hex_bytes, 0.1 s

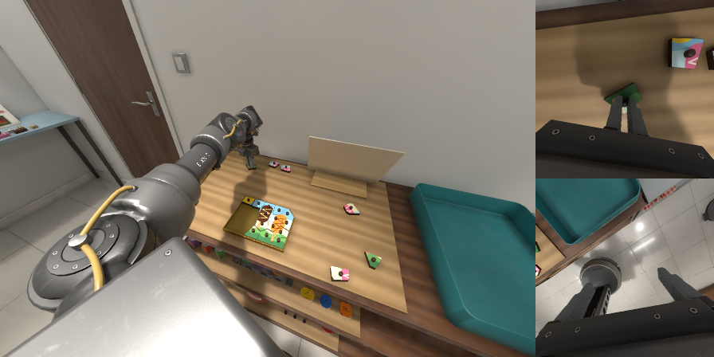R 565 247 -82, 0 100 0, 76 0 -65, 110. L -88 529 761, 8 99 9, 75 0 -67, 10. Base. Head 41 39. Camera 568, 0 64 77, 100 0 0

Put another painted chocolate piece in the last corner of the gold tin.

80080080080080080000080C7F576A8097FE7ACEE7800800800800800
